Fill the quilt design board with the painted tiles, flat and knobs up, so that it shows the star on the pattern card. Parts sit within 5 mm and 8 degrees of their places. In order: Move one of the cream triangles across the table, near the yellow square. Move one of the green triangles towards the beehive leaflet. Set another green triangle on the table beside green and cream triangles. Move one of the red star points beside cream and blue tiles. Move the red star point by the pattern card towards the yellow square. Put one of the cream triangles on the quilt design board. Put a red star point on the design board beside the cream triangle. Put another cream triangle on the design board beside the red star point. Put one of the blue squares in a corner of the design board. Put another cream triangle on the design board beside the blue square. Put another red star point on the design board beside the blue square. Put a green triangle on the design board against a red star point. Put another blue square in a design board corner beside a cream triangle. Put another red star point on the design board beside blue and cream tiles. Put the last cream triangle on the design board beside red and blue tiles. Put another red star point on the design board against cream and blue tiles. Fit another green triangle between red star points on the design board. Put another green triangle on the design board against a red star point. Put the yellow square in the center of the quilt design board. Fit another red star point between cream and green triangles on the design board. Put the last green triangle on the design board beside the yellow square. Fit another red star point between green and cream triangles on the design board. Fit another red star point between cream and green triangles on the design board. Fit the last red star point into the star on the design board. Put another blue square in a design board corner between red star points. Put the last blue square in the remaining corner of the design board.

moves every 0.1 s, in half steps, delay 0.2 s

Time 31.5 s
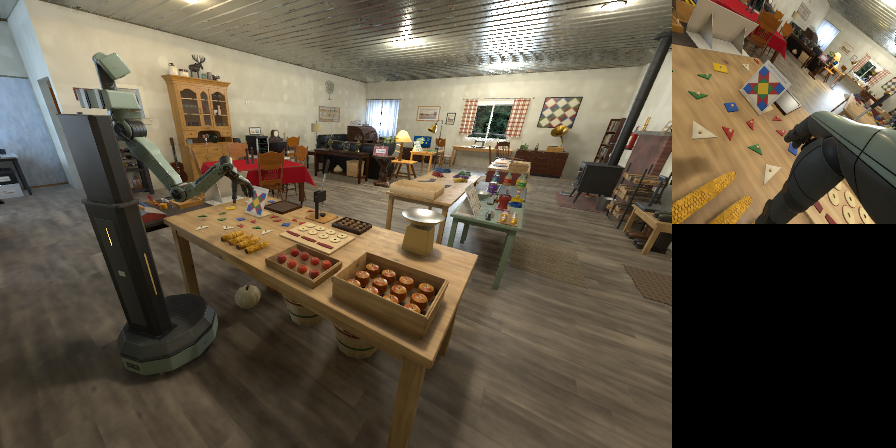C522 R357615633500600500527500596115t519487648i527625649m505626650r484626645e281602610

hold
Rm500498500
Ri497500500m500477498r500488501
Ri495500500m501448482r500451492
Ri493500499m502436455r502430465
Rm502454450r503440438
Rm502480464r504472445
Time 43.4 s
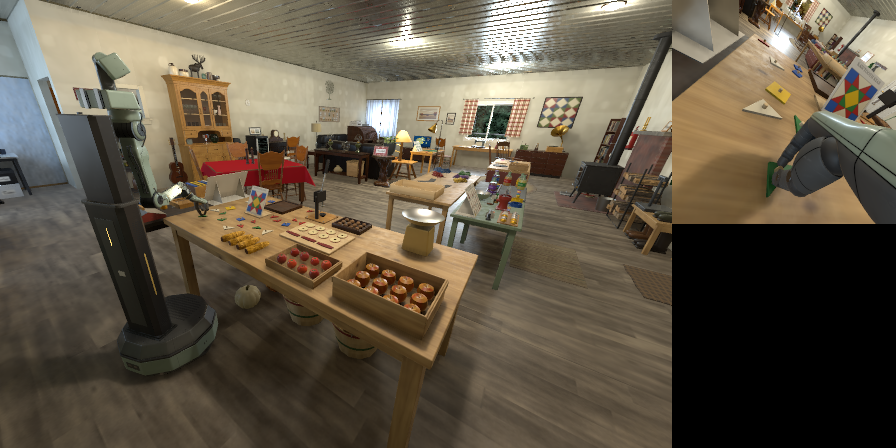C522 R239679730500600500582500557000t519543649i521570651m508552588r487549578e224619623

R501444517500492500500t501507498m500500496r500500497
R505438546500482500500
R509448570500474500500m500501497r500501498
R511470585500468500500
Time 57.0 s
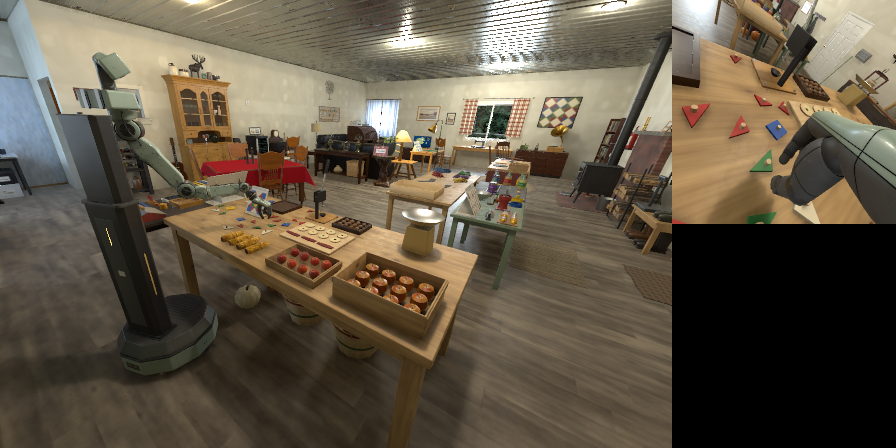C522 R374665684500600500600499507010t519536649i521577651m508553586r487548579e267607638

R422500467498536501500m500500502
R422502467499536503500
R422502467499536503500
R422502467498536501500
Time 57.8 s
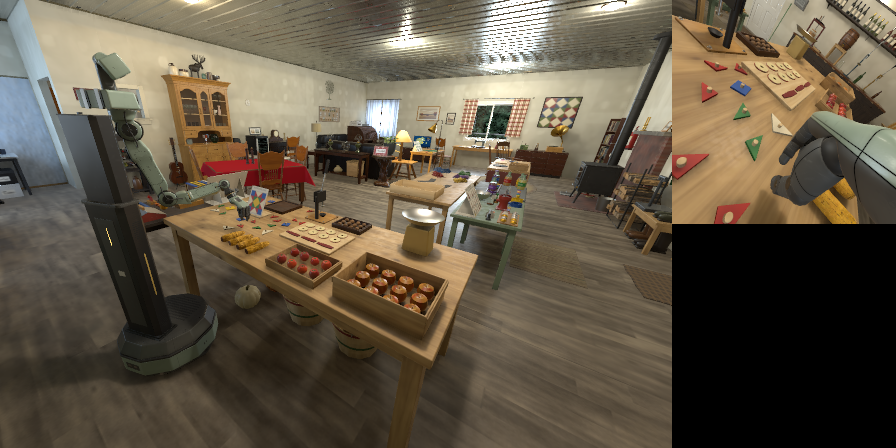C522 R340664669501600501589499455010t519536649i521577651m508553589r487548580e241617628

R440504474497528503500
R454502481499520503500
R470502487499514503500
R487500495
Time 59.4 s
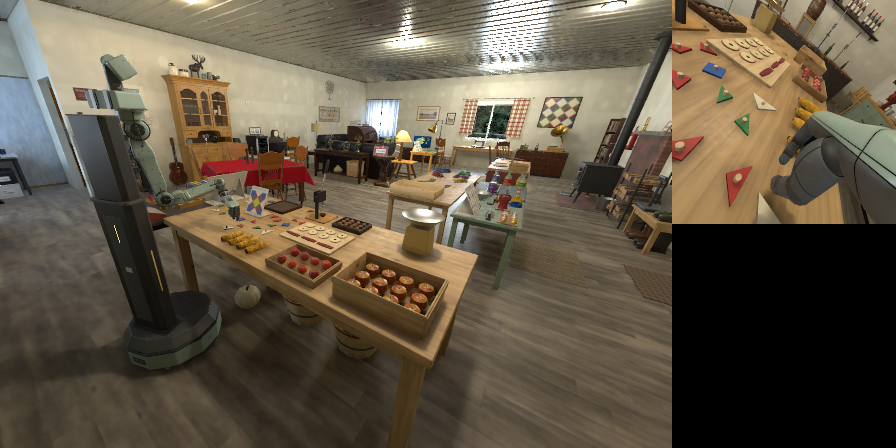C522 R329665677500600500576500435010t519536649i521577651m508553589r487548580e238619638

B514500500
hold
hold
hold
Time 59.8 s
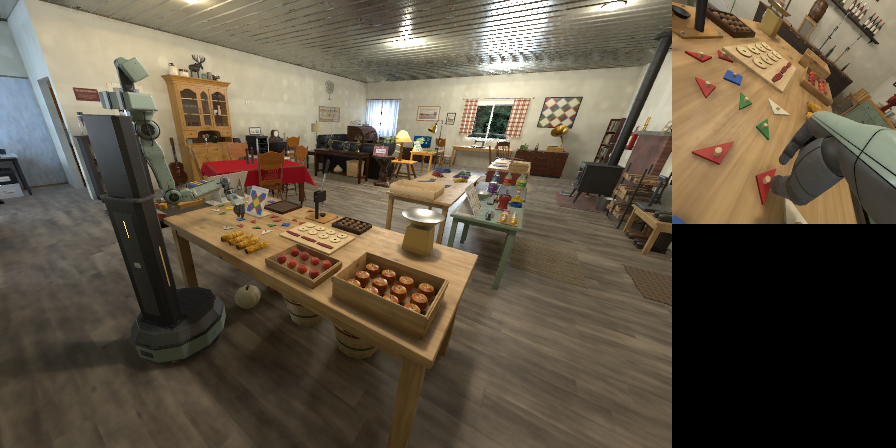C522 R331665685500600500576500435010t519536649i521577651m508553589r487548580e240619646

hold
R499536498
R499566492
R498568490
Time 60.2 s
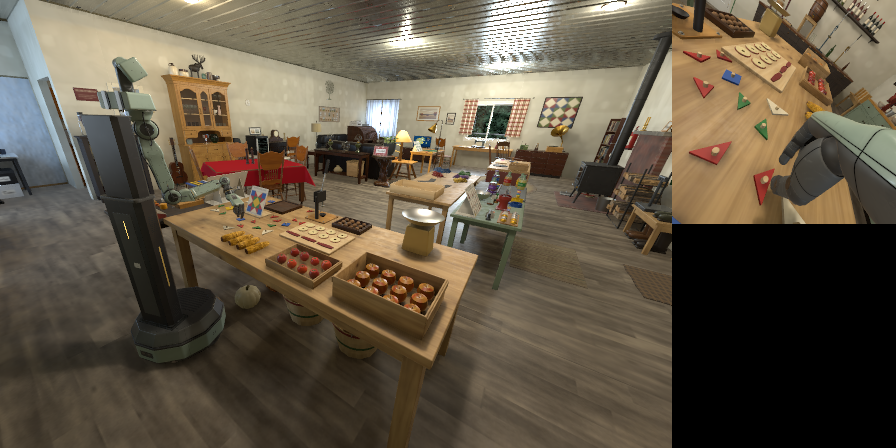C522 R331667684500600500576500435010t519536649i521577651m508553589r487548580e240619646

R499552494
R499530498
hold
hold
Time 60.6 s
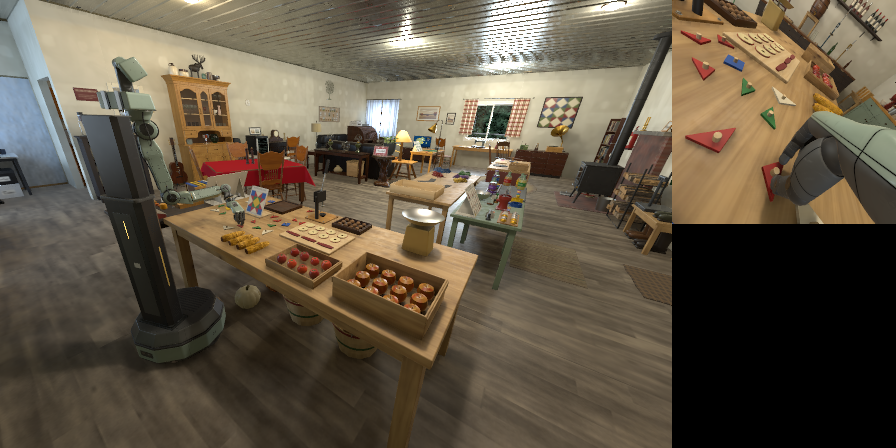C522 R331679683500600500576500435010t519536649i521577651m508553589r487548580e239619645

R500500500
hold
Rt500501500i500497500
Rt500504500i500494500
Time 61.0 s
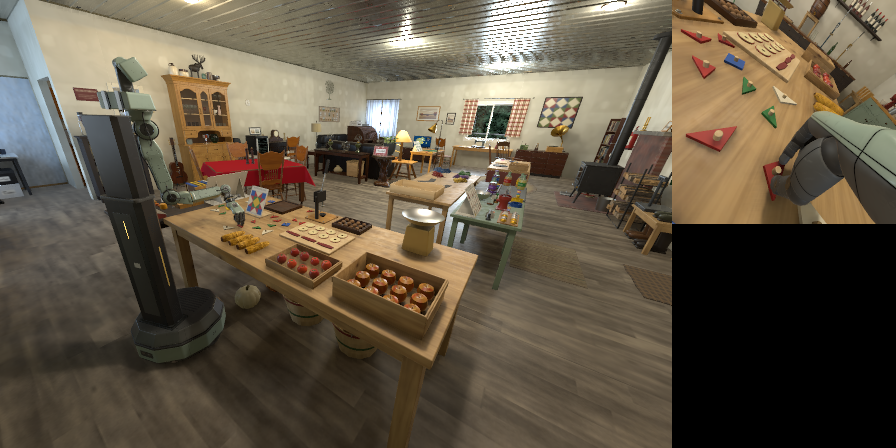C522 R331679683500600500576500435010t519536649i521577651m508553589r487548580e239619645

Rt500504500i501493500
Rt500504500i501493499
Rt500499500i501492499
hold
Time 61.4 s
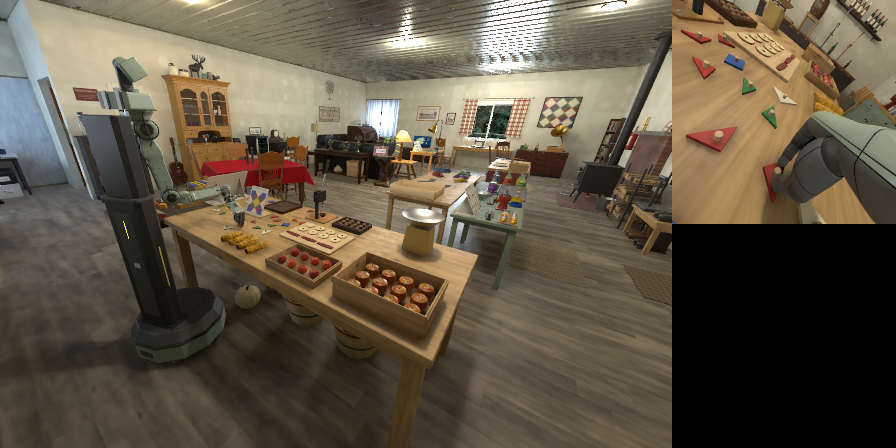C522 R331679683500600500576500435004t519539649i521570651m508553589r487548580e239619645

Ri500497500
Rt500505499i500498499r500500499
R500496500m500499497r500500497
R500472500t501506499m500500496r500500496
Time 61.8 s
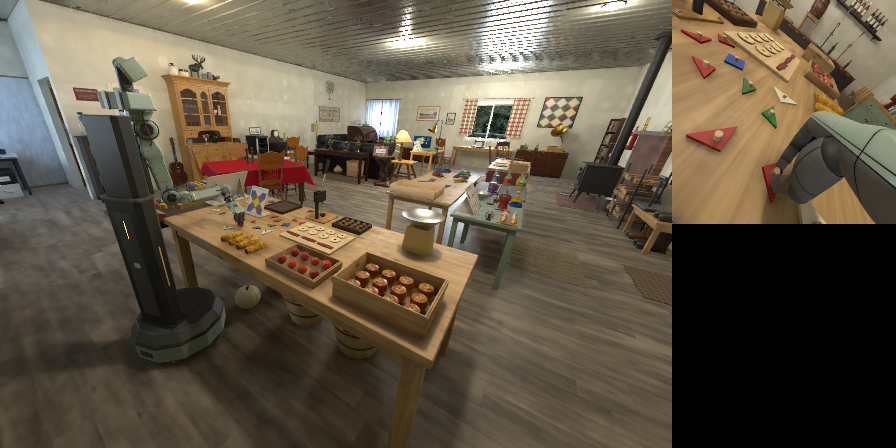C522 R331679683500600500576500435002t519538649i522565650m508553589r487548579e239619645

R506446499500498500500i500499500m500500496
R539438494500488500500m500500496r500501497
R555454491500482500500t500500501i500500501m500500504r500500504
R535480495t500502501i500498501
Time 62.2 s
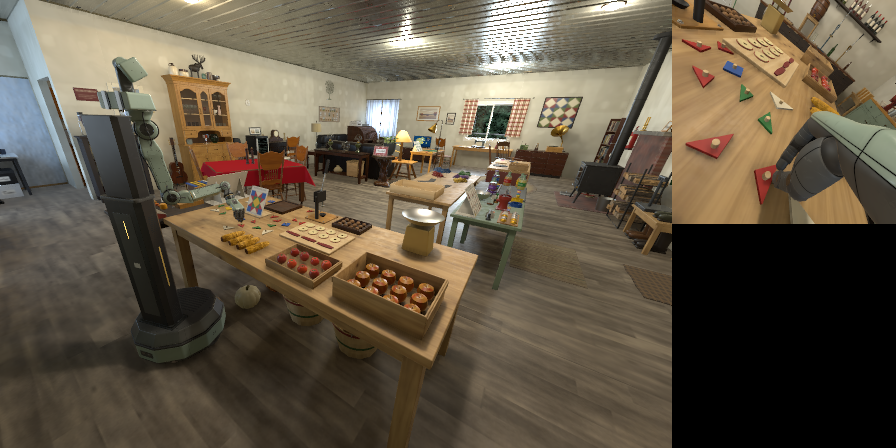C522 R335670682500600500579500438000t520543648i522564649m508553584r487549575e240619645

hold
Rt499504500
R498498501t500502500i500501500
R493492503500502500500t500498500i499511501
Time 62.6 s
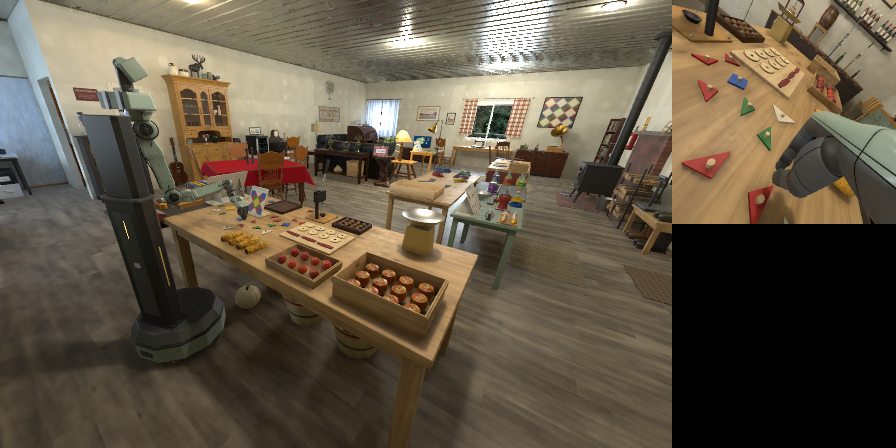C522 R339667682500600500582500442000t520545649i522563650m508553589r487548580e242619646

R484484509500506500500t500494500i498513501
R472496517500510500500t500490500i499512500
R464514522500512500500i499506499
R472528517500508500500i500502499
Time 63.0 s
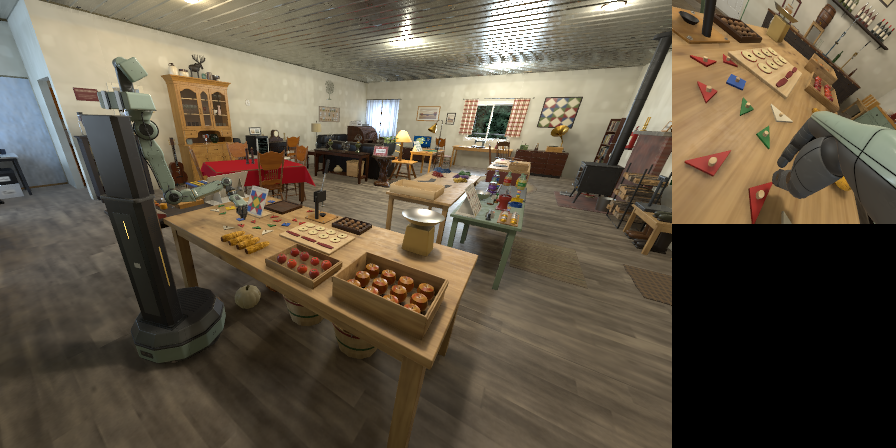C522 R336665684500600500579500439004t519540649i521574651m508553589r487549580e241619646

R488532507500504500500
R498524501
hold
hold
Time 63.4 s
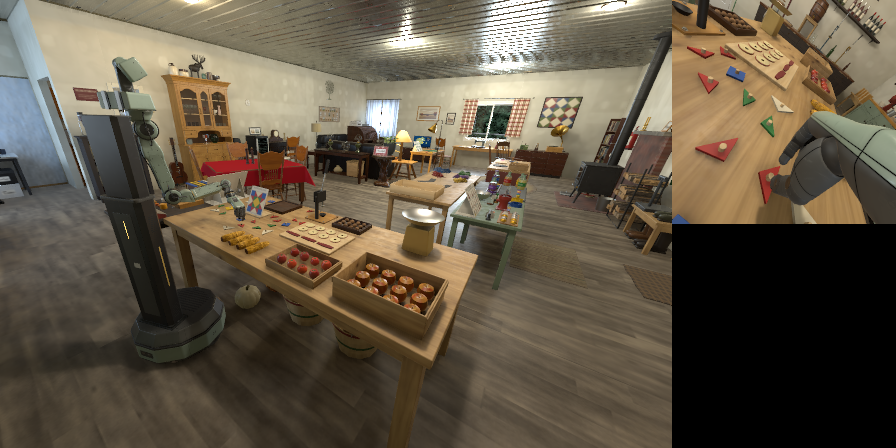C522 R332671686501600500576500435010t520536649i521576650m508553589r487549580e240619646

R500500500
hold
R499512498
R501530497
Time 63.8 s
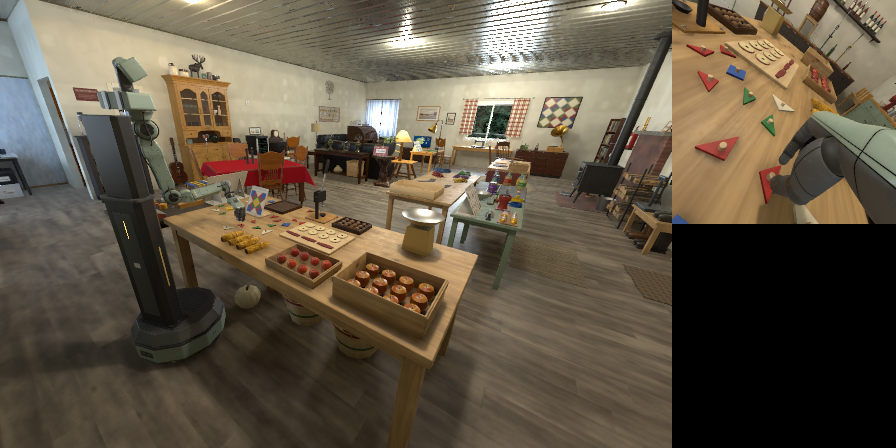C522 R332672686500600500576500435010t520536649i521576650m508553589r487549580e240619646

R500536496
R499530498
R498520501
hold
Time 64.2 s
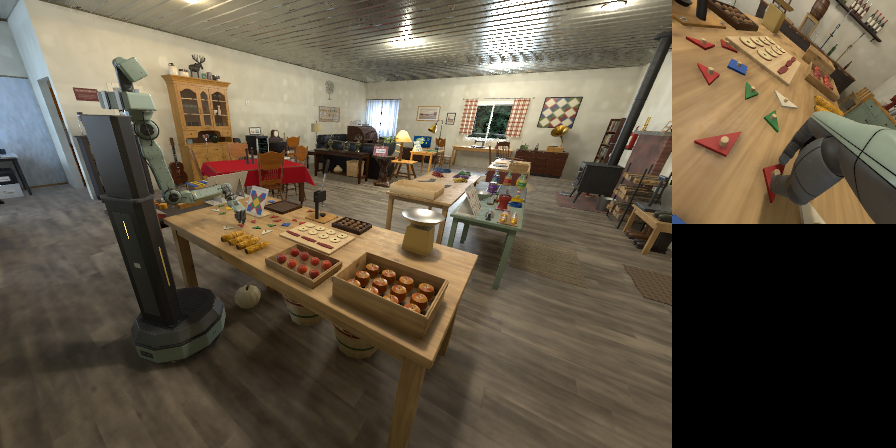C522 R332678685500600500576500435010t520536649i521576650m508553589r487549580e240619646

R500500500
hold
Rt500502500i500499500
Rt500505500i500496500
Rt500506500i500495500
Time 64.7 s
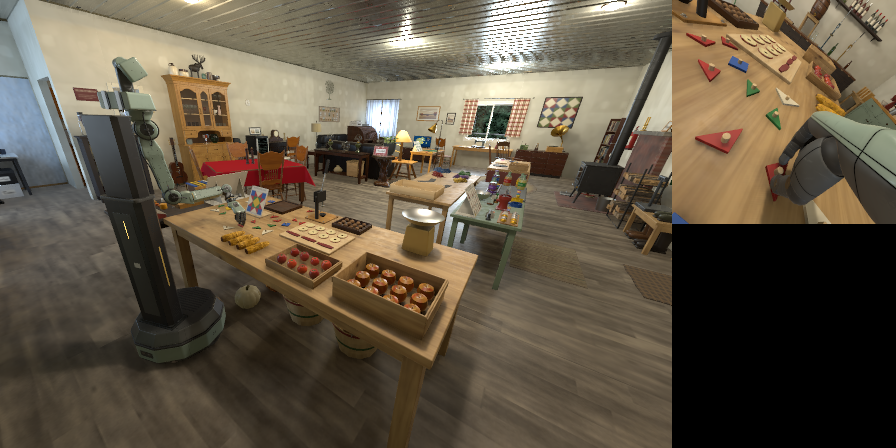C522 R332679686500600500576500435009t520536649i521576650m508553589r487549580e240619646

Rt500505500i501495500
Rt500505500i501495500
Rt500505500i501495500
Rt500501500i500499500
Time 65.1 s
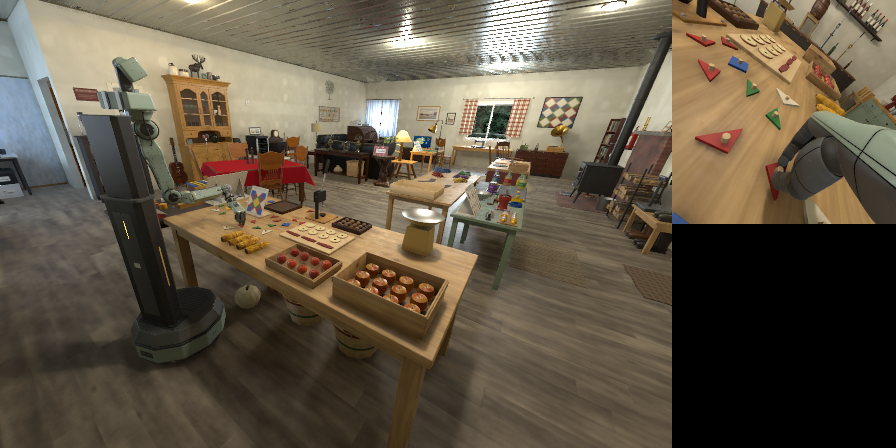C522 R332679686500600500576500435001t520542649i522571650m508553589r487549580e240619646

Rt500504498i500495498m500499499r500500498
R500500500t500505498m500500496r500500496
R500480500t501507498i501493498
R502452499m500500496r500500496
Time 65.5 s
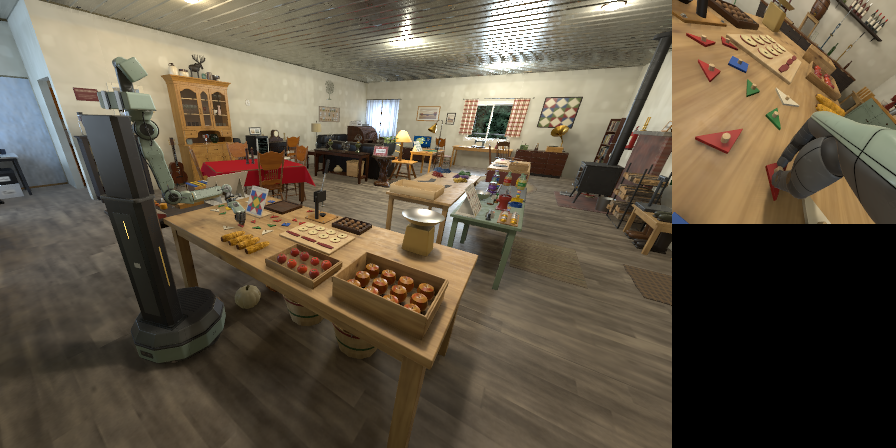C522 R332679686500600500576500435000t519542649i521569650m508552588r487549578e240619646

R528438494500490500500m500500496r500500497
R563442490500480500500m500500496r500500497
R592458486500472500500
R606478482500468500500m500500498r500501498
